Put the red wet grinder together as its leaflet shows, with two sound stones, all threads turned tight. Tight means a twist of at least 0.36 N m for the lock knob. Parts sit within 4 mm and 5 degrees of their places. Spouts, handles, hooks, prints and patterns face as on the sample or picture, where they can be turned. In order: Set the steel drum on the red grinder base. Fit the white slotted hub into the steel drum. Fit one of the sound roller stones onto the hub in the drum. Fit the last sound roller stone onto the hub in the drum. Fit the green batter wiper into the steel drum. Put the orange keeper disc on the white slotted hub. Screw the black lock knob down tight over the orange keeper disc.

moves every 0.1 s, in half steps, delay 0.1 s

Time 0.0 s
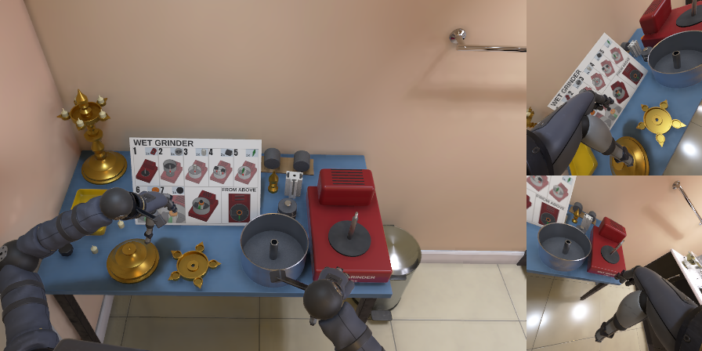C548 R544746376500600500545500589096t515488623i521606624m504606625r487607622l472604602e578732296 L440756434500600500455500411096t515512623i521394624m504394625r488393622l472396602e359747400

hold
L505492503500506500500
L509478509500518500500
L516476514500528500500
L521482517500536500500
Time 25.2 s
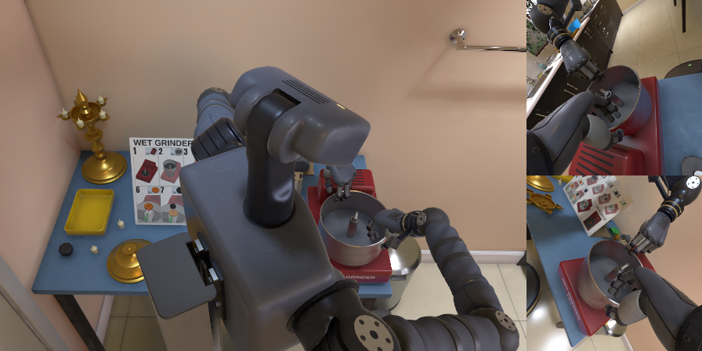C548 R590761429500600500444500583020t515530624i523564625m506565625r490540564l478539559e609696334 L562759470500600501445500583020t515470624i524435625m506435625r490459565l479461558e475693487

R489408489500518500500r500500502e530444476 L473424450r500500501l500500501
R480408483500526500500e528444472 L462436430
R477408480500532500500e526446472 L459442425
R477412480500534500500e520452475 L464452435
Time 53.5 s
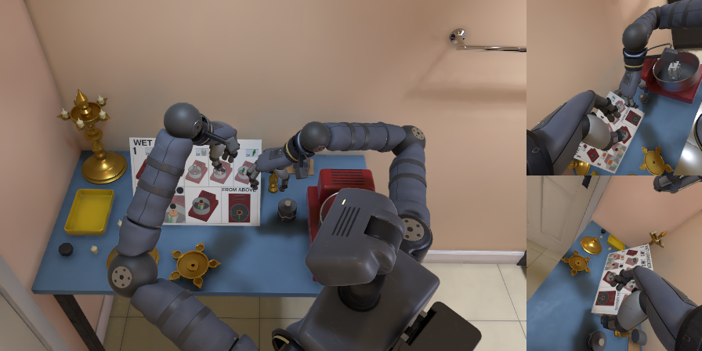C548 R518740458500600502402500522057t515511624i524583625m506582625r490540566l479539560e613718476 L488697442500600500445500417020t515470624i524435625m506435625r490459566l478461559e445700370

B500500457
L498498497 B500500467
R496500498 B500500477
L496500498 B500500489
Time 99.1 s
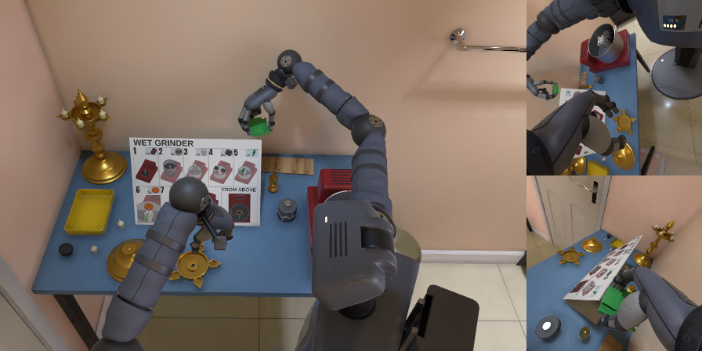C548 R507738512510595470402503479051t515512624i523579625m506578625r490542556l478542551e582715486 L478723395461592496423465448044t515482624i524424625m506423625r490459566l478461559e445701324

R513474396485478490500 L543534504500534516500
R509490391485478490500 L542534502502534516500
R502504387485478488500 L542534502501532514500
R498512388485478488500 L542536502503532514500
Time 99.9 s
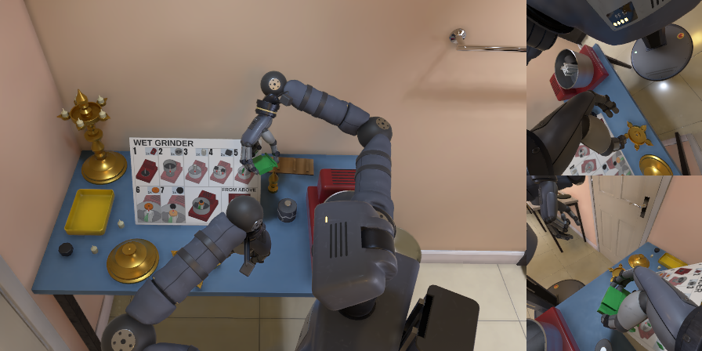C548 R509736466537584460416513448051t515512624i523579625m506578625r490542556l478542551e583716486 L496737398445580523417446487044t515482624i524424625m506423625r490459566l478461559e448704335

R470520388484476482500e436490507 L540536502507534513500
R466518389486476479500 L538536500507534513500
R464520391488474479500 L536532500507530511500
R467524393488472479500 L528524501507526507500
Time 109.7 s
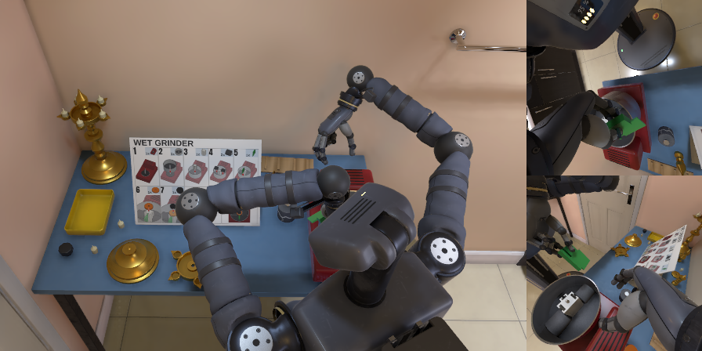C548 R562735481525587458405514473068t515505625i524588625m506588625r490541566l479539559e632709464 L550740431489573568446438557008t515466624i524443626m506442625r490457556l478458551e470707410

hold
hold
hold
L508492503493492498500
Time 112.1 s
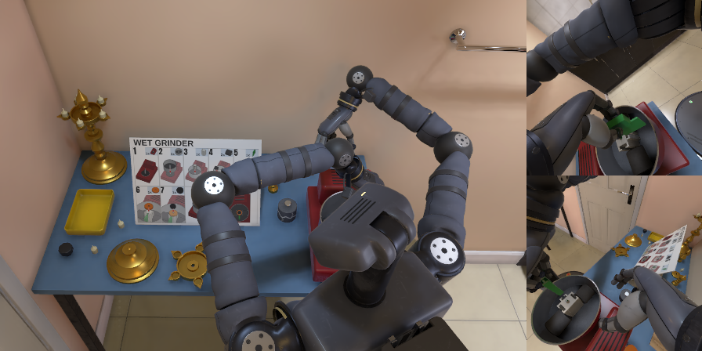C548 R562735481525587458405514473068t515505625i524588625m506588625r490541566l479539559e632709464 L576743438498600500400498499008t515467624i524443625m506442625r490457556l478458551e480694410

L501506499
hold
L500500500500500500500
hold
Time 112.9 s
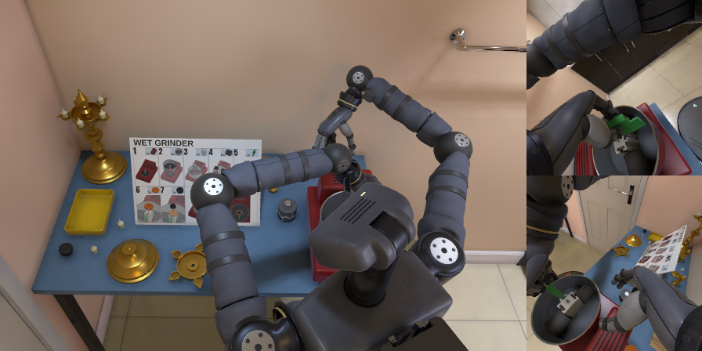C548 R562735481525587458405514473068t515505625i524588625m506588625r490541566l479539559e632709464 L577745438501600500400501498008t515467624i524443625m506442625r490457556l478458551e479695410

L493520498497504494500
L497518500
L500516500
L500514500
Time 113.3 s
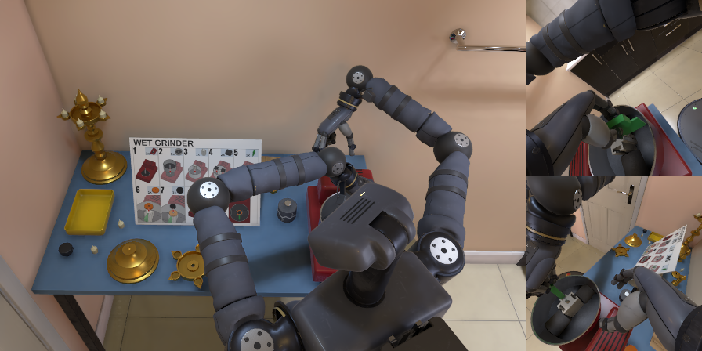C548 R562735481525587458405514473068t515505625i524588625m506588625r490541566l479539559e632709464 L576749438503600498400503500008t515467624i524443625m506442625r490457556l478458551e477699411

hold
L499502499
hold
L500500500
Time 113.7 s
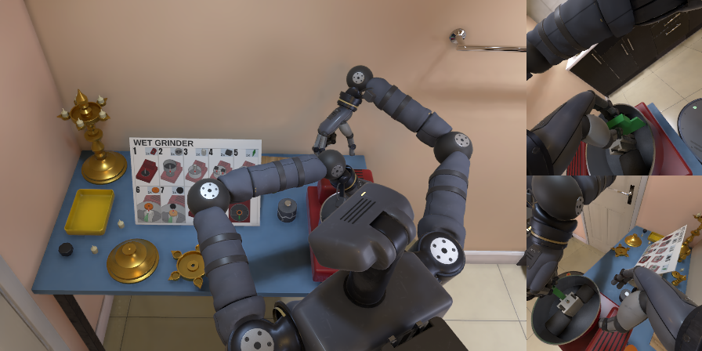C548 R562735481525587458405514473068t515505625i524588625m506588625r490541566l479539559e632709464 L576750437503600498400503500008t515467624i524443625m506442625r490457556l478458551e477700411

L500502500
L501514499500498500500
L503528500500494500500
L503540500500492500500
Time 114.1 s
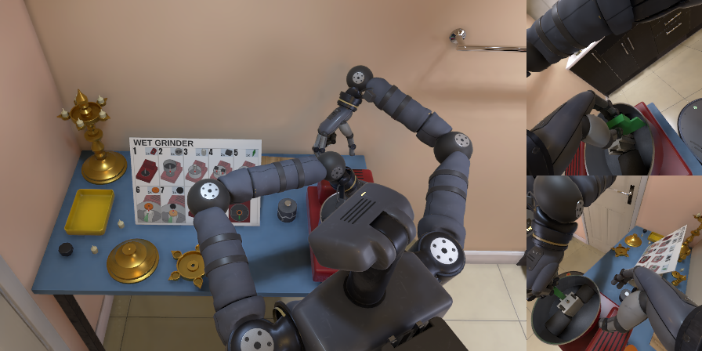C548 R562735481525587458405514473068t515505625i524588625m506588625r490541566l479539559e632709464 L577754438503600498400503497008t515467624i524443625m506442625r490457556l478458551e477701412

L504546499500490500500e500524506
L506550500500488500500e498536507
L504550499500488500500e498540507
L504542499501492499500e497542506
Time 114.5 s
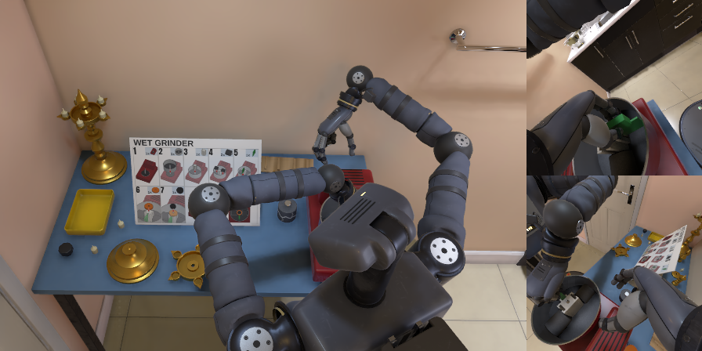C548 R562735481525587458405514473068t515505625i524588625m506588625r490541566l479539559e632709464 L577764437503600498401503490008t515467624i524443625m506443625r490457556l478458551e477708413

L503532500501494499500e496544504
L501524499e497536503
L500516500e500530503
L500510500e501514501
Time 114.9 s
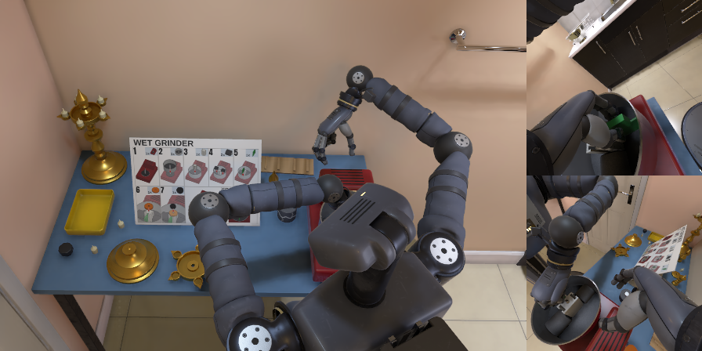C548 R562735481525587458405514473068t515505625i524588625m506588625r490541566l479539559e632709464 L578769438504600499401504487008t515467624i524443625m506443625r490457556l478458551e476716414

Le500504500
hold
hold
hold
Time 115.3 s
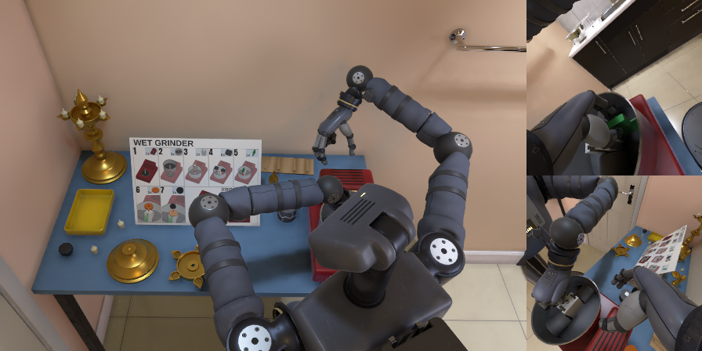C548 R562735481525587458405514473068t515505625i524588625m506588625r490541566l479539559e632710464 L578769438504600499401504487008t515467624i524443625m506443625r490457556l478458551e476716414

Lt502480493i498510497e501510501
L501502499499498501500
L501502499499496501500e501518501
L501502499500496500500e500518500
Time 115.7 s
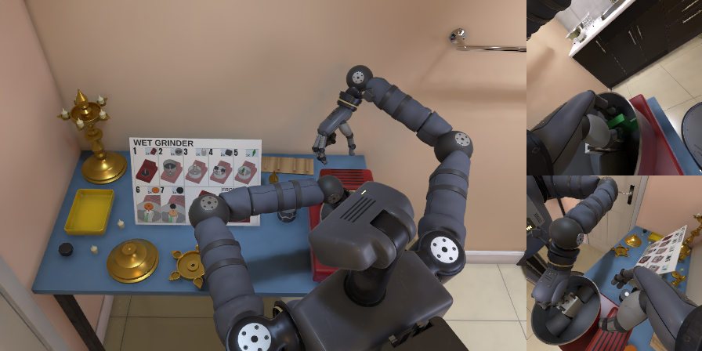C548 R562735481525587458405514473068t515505625i524588625m506588625r490541566l479539559e632709464 L578769438503600499401503485008t514467624i523444626m506443625r490457556l478458551e476718414

Le500510500
hold
hold
hold
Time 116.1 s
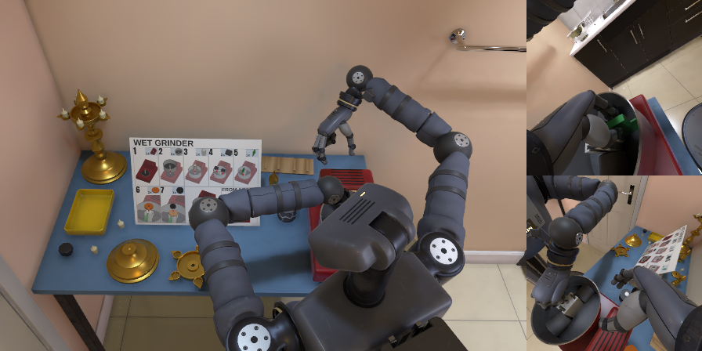C548 R562735481525587458405514473068t515505625i524588625m506588625r490541566l479539559e632709464 L578769438504600499401503484009t514467624i523443626m506443625r490457556l478458551e476719414

hold
L500502500t501489497i499505498m500505498
Lt500501500i500501500m500501500
L500500500t500501500i500498500m500498500
Lt500502500i500497500m500497500
Lt500503500i500496500m500496500
Lt500508500i500490500m500492500r500501502l500501501
Lt501507500m500492500r500503503l500502505
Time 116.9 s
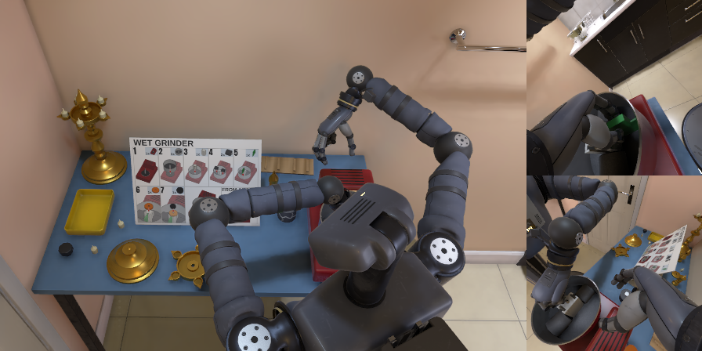C548 R562735481525587458405514473068t515505625i524588625m506588625r490541566l479539559e632709464 L578769438504600499401503485016t514471624i524440626m506439625r490457556l478458551e476719414

Lt501503500r500502506l500501504
Lr500501504l500501503
R497504506501500501500t500498500i500503500m500503500 L500492500l501501504
R494512517506502503500 L500472500r500500502l501501504
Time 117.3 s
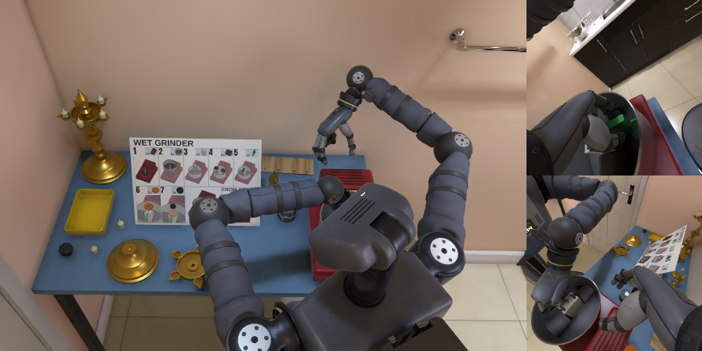C548 R562735482525587458405514473068t515505625i524588625m506588625r490541566l479539559e632710464 L578769438504600499401503485028t515475624i524432626m506432625r490460561l478461556e476719414

R497524534511502506500 L496448499500498500500r500500502l501500504
R509542552514500509500 L484422496500494500500r500500502l500500502
R523556564515496510500 L462416490500488500500r500500502
R536564566518490510500 L432430482500478500500r500500502e434444464
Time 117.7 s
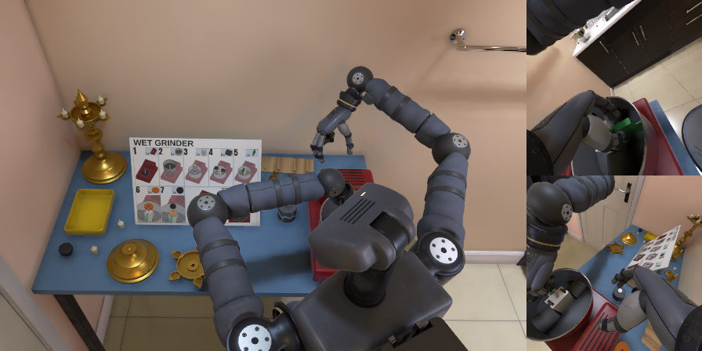C548 R564743492520592466404511474072t515504625i524591625m506591625r490541566l479539559e631713464 L574755437504600499402503480028t515475624i524432626m506432625r490460564l479461559e472711412

R539564566518486510500 L408448478499468501500r500500502
R539562566517484512500t500499500 L397456475499466501500
R530562568518482513500 L396458473500466500500
R517560575520480514500e464516512 L398458476500466500500
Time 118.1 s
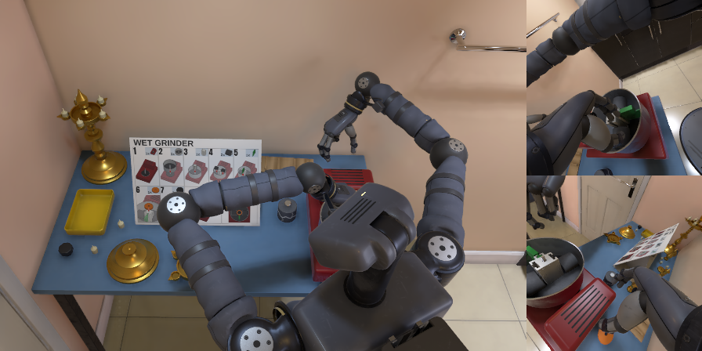C548 R571755505515596478406507466072t515503625i524591625m506591625r490541566l479539559e630718465 L556745432503600500408503460028t515475624i524432626m506432625r490460566l478461559e453702399

R506564572520480514500e455518514 L398458476499466501500
R496576557520478514500e456526512 L398458476499466501500
R497590534517480514500 L399458473499466501500e438480407
R504594513513484513500 L400456475499466501500e443480405
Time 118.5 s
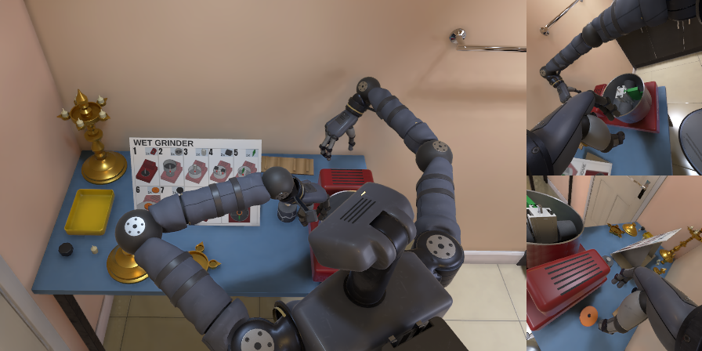C548 R571771519507600493412503453073t515503625i524591625m506591625r490541566l479539559e622724468 L535737427504600501421503438028t515475624i524432626m506432625r490460566l478461559e438697380

R514598497508490509500 L401458476499466501500e449488405
R517598489507492507500 L403460478499466501500e457492405
R516584487506494506500 L413464479499470501500
R510562493503496503500 L434472484499478501500
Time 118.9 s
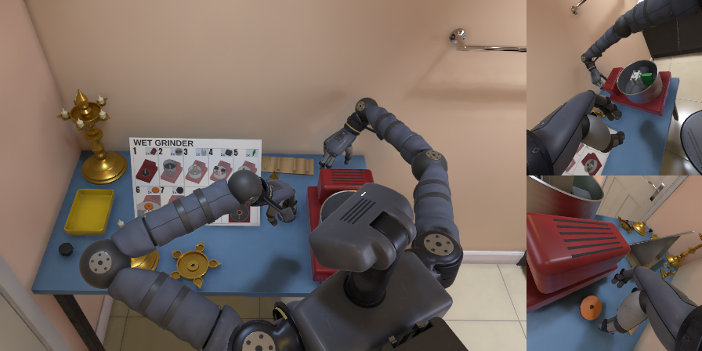C548 R574792519501600499416500446073t515503625i524591625m506591625r490541566l479539559e625733466 L514728422503600501439503420028t515475624i524432626m506432625r490460566l478461559e429695360

R504538496 L459482490499488501500
R501518499
L497498500
hold
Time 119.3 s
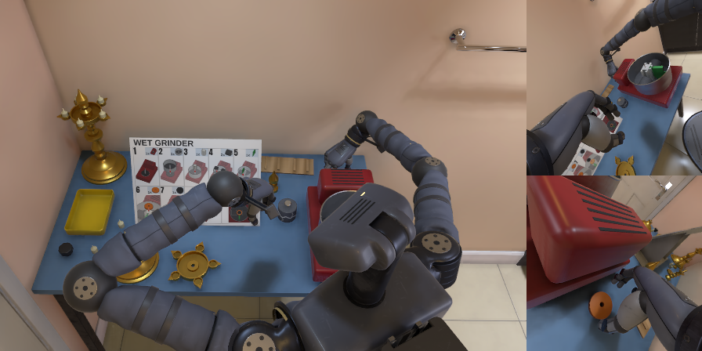C548 R575799518500600500416500445073t515503625i524591625m506591625r490541566l479539559e625735466 L506725420503600501446502416028t515475624i524432626m506432625r490460566l478461559e427696355

hold
hold
R500512500
R500526500501500499500
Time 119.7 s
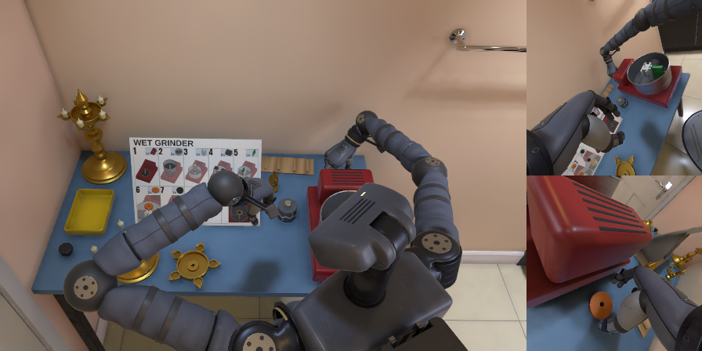C548 R575799518500600500416500445073t515503625i524591625m506591625r490541566l479539559e624736466 L506725420502600501446502416028t515475624i524432626m506432625r490460566l478461559e427696356

R500538500
R500542503
R500538500
R500526500
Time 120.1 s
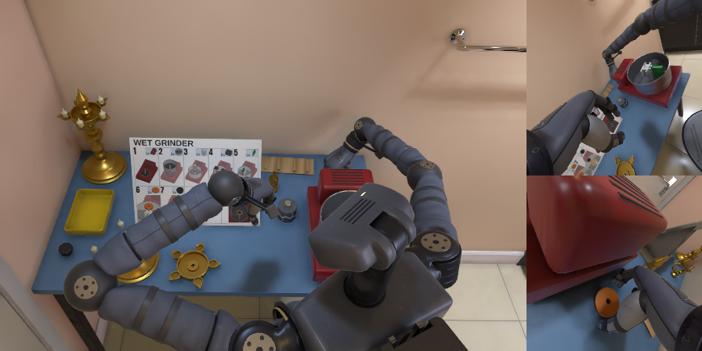C548 R575808518500600500416500445073t515503625i524591625m506591625r490541566l479539559e621740465 L506725420502600501446502416028t515475624i524432626m506432625r490460566l478461559e427696356

R501512499
hold
R500502500 L500500500500498500500
hold
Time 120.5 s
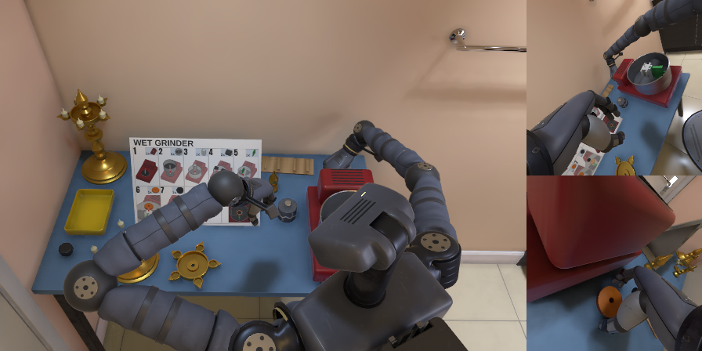C548 R575809518500600500416500445073t515503625i524591625m506590625r490541566l479539559e621741465 L506725420502600501446502416028t515475624i524432626m506432625r490460566l478461559e427696356

Rm500501500
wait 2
R500504500t500507500i500492500m500492501
Rt500511500i500488500m500488501
Ri500488500
Rt500510500i500488500m500488500
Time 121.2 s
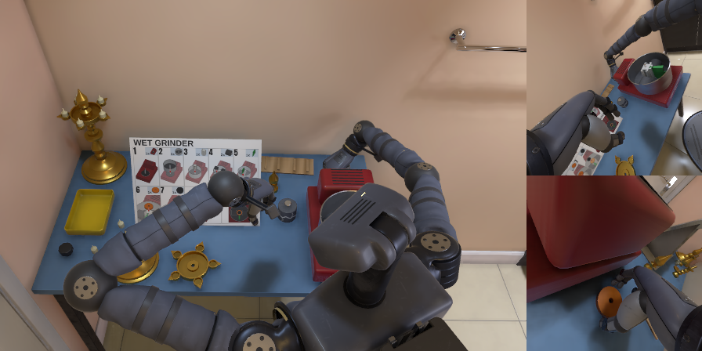C548 R575809518500600500417500445058t515510625i524582625m506584626r490541566l479539559e621741465 L506725420502600501446502416028t515475624i524432626m506432625r490460566l478461559e427696356

Rt500497500i500501500m500487500
Rt500501500i500499500m500499500
Rt501509499i499497499m500499499r500500498l500500499
Rt501519498i499492499m500497498r500500497l500500497
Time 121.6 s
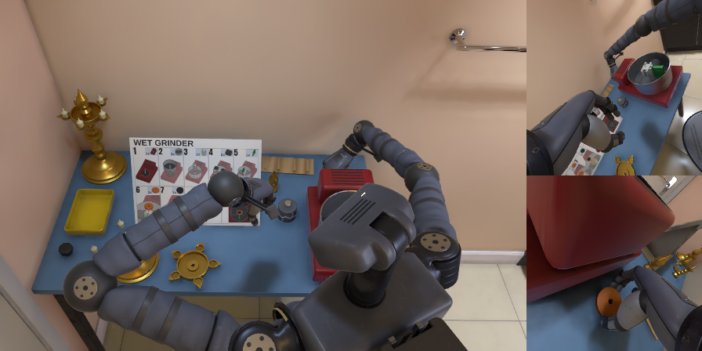C548 R574809518500600500417500445056t515508625i524580626m506579626r490541566l479539559e621741465 L506725420502600501446502416028t515475624i524432626m506432625r490460566l478461559e427696356

Rt501519498i499492499m500494499
R500502500t501519498i499489499m500491499r500500497
R500484500r500500497l501501498
R501460501l501501498
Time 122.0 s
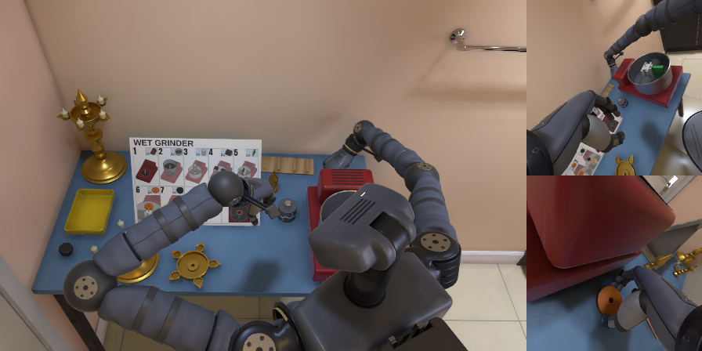C548 R575809518500600500416500445053t515512624i524580625m506580625r490541562l479539556e621740465 L506725420502600501446502416028t515475624i524432626m506432625r490460566l478461559e427696356

R497426506500502500500m500491498r500500497l501501498
R491402508500506500500l500500498e517450506
R487388513500508500500
R486388511500510500500r500501497l500500498
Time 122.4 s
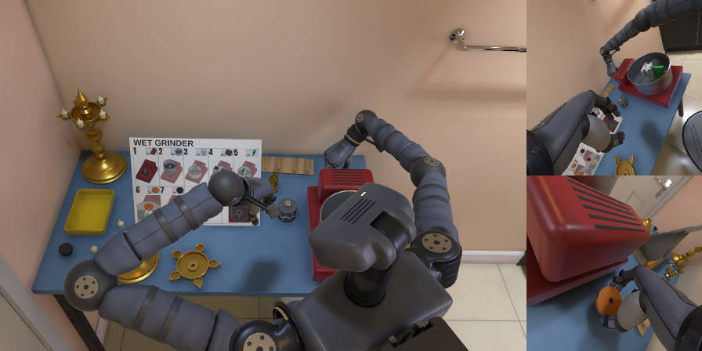C548 R574792520500600500415501447053t515511625i524579625m506579625r490541559l479540554e625731466 L506725420502600501446502416028t515475624i524432626m506432625r490460566l478461559e427696356

R483390500500508500500
R486392486500506500500
R489400460r500501499l500501499e540458489 Le500498500
R491410436e555466482
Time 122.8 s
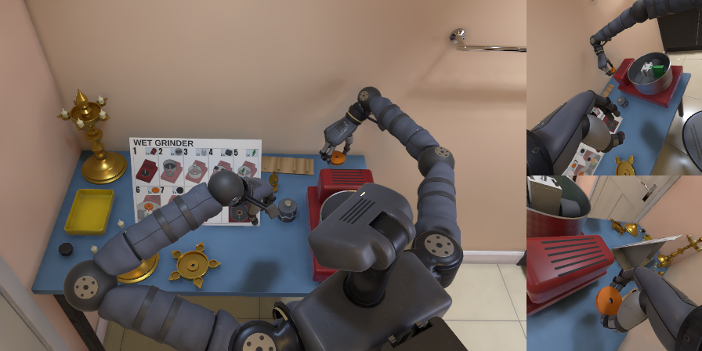C548 R570769519500600501412501452053t515511625i524579625m506579625r490541557l479540552e630722465 L506725420502600501446502416028t515475624i524432626m506432625r490460566l478461559e427696356

R490426421e560472475
R487442418
R484468429
R484490449499496501500
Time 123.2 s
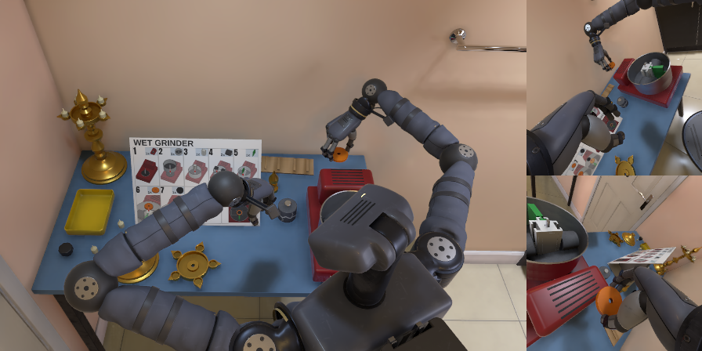C548 R568755502501600501412501452053t515511625i524579625m506579625r490542556l478541551e641718461 L506725420502600501446502416028t515475624i524432626m506432625r490460566l478461559e427696356

R489504474
R494504491
hold
hold
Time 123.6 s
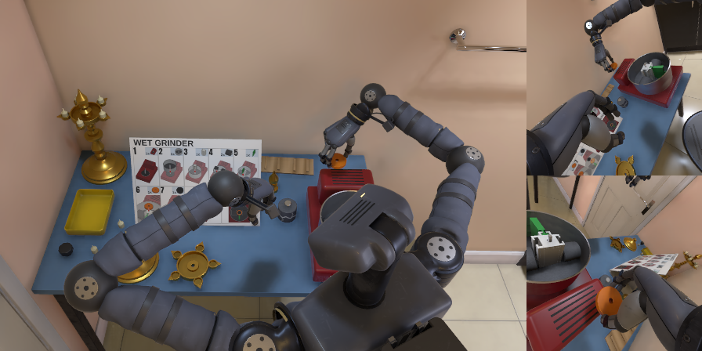C548 R566755497500600501413500451053t515511625i524579625m506579625r490542556l478541551e642718460 L506725420502600501446502416028t515475624i524432626m506432625r490460566l478461559e427696356

B500500499
B500500490
B500500474
R504500501 L501500501 B500500455
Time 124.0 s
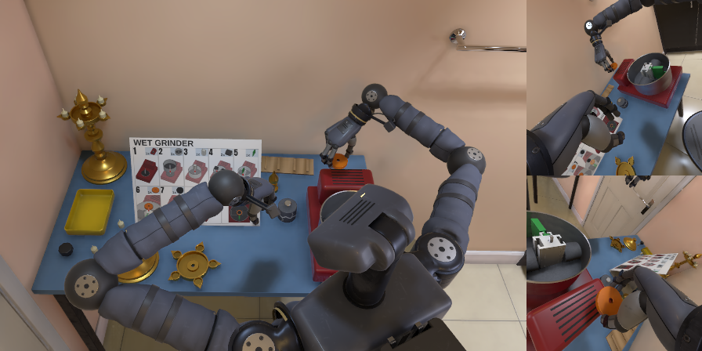C548 R570755497500600501412501453053t515511625i524579625m506579625r490542556l478541551e645718458 L508725422503600501444502417028t515475624i524432626m506432625r490460566l478461559e428696360

R507500501 L506500503 B500500442
R507500501 B500500436
R504498498 L503500500500502500500 B500500437
R500498497 B500500444
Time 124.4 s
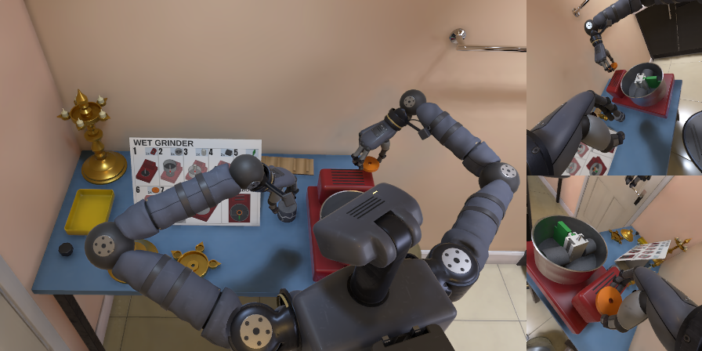C548 R602755492500600500404500472053t515511625i524579625m506579625r490542556l478541551e664718441 L526725431503600500428502431028t515475624i524432626m506432625r490460566l478461559e432696384

B500500456
B500500473
R496500500
R495500502 L494500499
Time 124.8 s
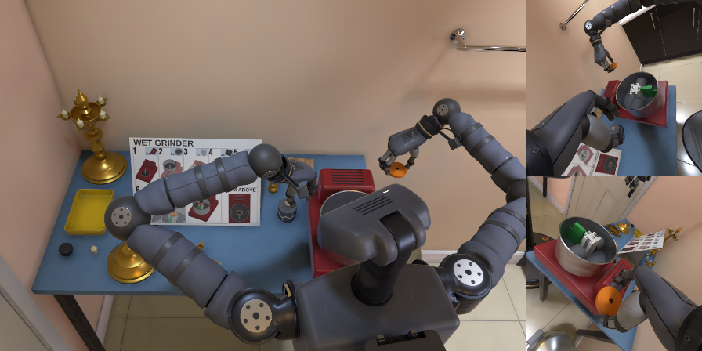C548 R612755489500600501402500479053t515511625i524579625m506579625r490542556l478541551e673719431 L532725433503600500423502436028t515475624i524432626m506432625r490460566l478461559e436696395

L494500499
hold
hold
hold
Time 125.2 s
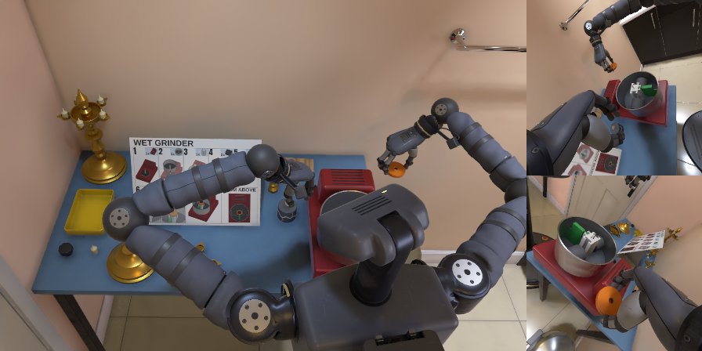C548 R610755489500600501402500478053t515511625i524579625m506579625r490542556l478541551e672719431 L531725433503600500423502436028t515475624i524432626m506432625r490460566l478461559e436696395

hold
R498498499 L498500499500498500500
hold
hold
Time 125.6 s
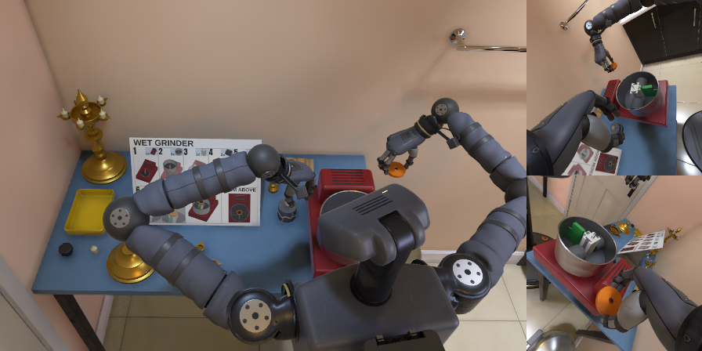C548 R610755489500600501402500478053t515511625i524579625m506579625r490542556l478541551e672718431 L530725433503600500424502435028t515475624i524432626m506432625r490460566l478461559e436696394

R490498485500502500500
R473498470500504500500
R455494448500506500500
R440492431500508500500
